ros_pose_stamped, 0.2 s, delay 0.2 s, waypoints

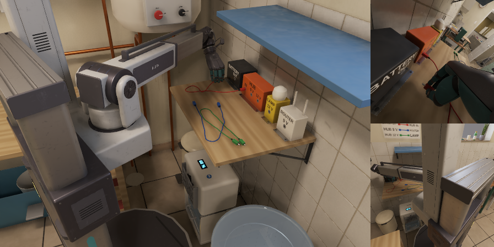R 709 154 56, 12 -5 -99, -34 -94 1, 7, tips 15 39 121, 21 61 122, 4 61 123, -13 55 120, -28 56 107. Base. Camera -253 -761 722, 51 64 -58, 77 -63 -2
pose: {position: {x: 0.7094, y: 0.1535, z: 0.0558}, orientation: {x: 0.983, y: -0.172, z: 0.061, w: 0.014}}
gripper: {position: 0.0069}
thumb: {thumb_x: 0.0154, thumb_y: 0.0390, thumb_z: 0.1211}
index: {index_x: 0.0211, index_y: 0.0611, index_z: 0.1225}
middle: {middle_x: 0.0035, middle_y: 0.0609, middle_z: 0.1232}
ring: {ring_x: -0.0129, ring_y: 0.0555, ring_z: 0.1199}
little: {little_x: -0.0276, little_y: 0.0561, little_z: 0.1074}
base: {forward: 0.0000, left: 0.0000, turn_left: 0.000}

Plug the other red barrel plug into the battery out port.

pose: {position: {x: 0.7494, y: 0.1366, z: 0.0508}, orientation: {x: 0.986, y: -0.156, z: 0.052, w: 0.012}}
gripper: {position: 0.0000}
thumb: {thumb_x: 0.0174, thumb_y: 0.0586, thumb_z: 0.1121}
index: {index_x: 0.0202, index_y: 0.0477, index_z: 0.1184}
middle: {middle_x: 0.0044, middle_y: 0.0527, middle_z: 0.1201}
ring: {ring_x: -0.0127, ring_y: 0.0549, ring_z: 0.1195}
little: {little_x: -0.0276, little_y: 0.0565, little_z: 0.1076}
base: {forward: -0.0001, left: 0.0000, turn_left: 0.000}
